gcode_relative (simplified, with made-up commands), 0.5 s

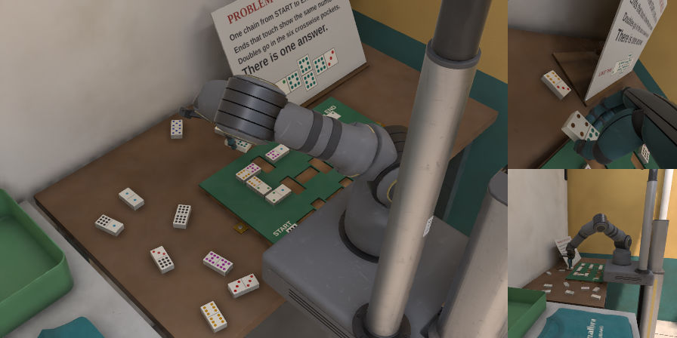R 474 -43 66, 0 0 -100, 27 -96 0, 22, tips 12 23 104, 18 58 105, 3 58 105. Base. Camera -298 670 1017, 51 -50 -70, -70 -71 0

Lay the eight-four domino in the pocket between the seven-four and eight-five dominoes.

G91 G1 X-82.6 Y-99.0 Z0.8 A-0.2 B-0.3 C-6.8 S7.3
